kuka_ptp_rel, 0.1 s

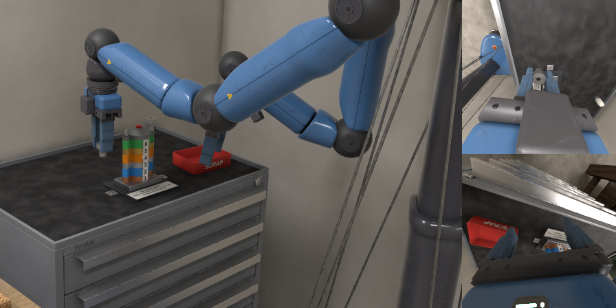R joints -3 -5 128 0 -111 3, 414 -200 98, 19 1 -98, 0 100 1, 94. L joints -23 44 65 0 -109 70, 622 -18 152, 0 0 -100, 73 -68 0, 26. Torso joints 839. Base. Camera 46 1407 705, 18 -92 -35, -97 -22 6

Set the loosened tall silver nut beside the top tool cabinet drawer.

L: PTP_REL {A1 1.21, A2 -1.03, A3 -0.53, A4 -0.24, A5 1.55, A6 -10.91}
L: GRIP(15.7)
